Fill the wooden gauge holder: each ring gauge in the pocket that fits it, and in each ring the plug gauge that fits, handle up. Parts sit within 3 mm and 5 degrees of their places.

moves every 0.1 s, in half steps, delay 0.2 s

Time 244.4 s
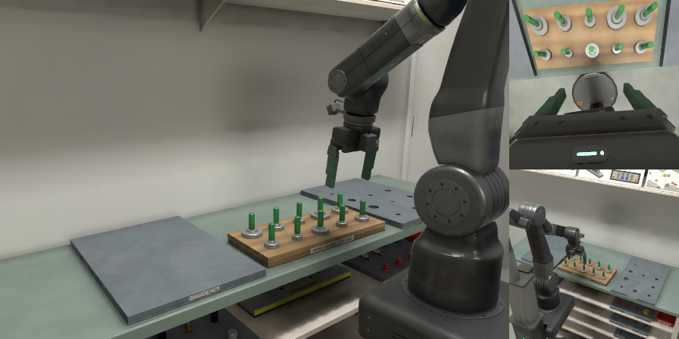C513 R553562483492599511582500558110e589443415

hold
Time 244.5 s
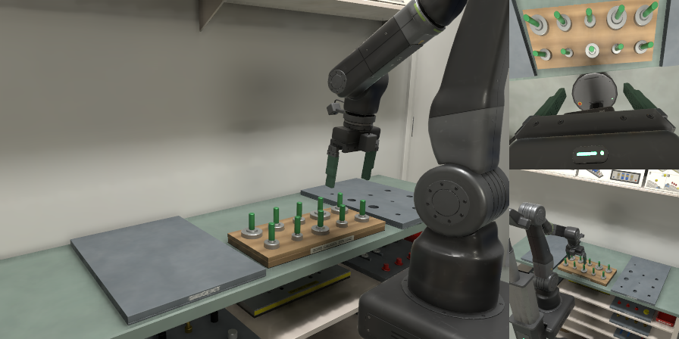C513 R553562483492599511582500558110e589443415

done
